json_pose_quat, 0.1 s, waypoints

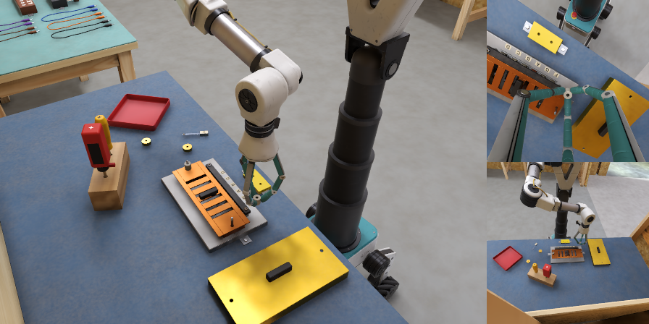R 443 67 82, 0 0 -100, 8 100 0, 13, tips 0 -13 199, 10 6 199, -12 7 199. Base. Camera 884 592 808, -45 -59 -67, -79 61 0
{"arm": {"position": [0.443, 0.067, 0.082], "rotation": [0.002, 0.040, 0.999, -0.001], "gripper": 0.013, "thumb": [0.000, -0.013, 0.199], "index": [0.010, 0.006, 0.199], "middle": [-0.012, 0.007, 0.199]}, "base": [0.000, 0.000, 0.000]}

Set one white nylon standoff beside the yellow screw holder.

{"arm": {"position": [0.374, 0.067, 0.051], "rotation": [0.002, 0.040, 0.999, 0.002], "gripper": 0.000, "thumb": [0.000, -0.007, 0.197], "index": [0.000, 0.001, 0.195], "middle": [-0.001, 0.001, 0.195]}}
